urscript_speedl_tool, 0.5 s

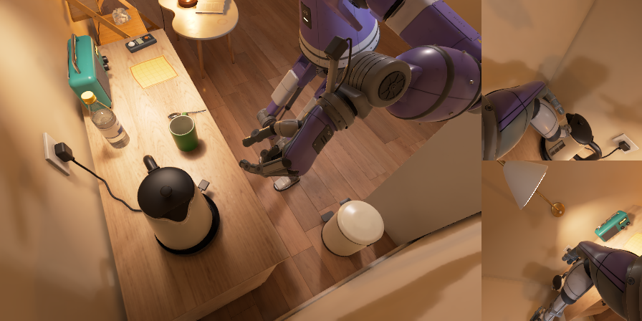R -80 96 658, 17 24 -96, -90 43 -5, 96, tips 15 -12 123, 21 106 124, 4 106 125, -13 107 122. L 8 359 228, -85 49 18, 14 -13 98, 13, tips 16 -27 123, 16 -65 124, 6 -44 73, -10 -40 65. Camera 702, -1 86 51, 100 1 0

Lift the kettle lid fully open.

speedl(in_tool([0.000, 0.000, 0.000, 0.00, 0.00, 0.00]), a=5) # right
rq_move(0) # right
set_thumb([0.000, 0.000, 0.000]) # right
set_index([0.000, 0.000, 0.000]) # right
set_middle([0.000, 0.000, 0.000]) # right
set_ring([0.000, 0.000, 0.000]) # right
speedl(in_tool([-0.005, -0.096, 0.187, -0.03, -0.08, 0.23]), a=5) # left
rq_move(193) # left
set_thumb([0.000, 0.000, 0.000]) # left
set_index([0.000, 0.000, 0.000]) # left
set_middle([0.000, 0.000, 0.000]) # left
set_ring([0.000, 0.000, 0.000]) # left
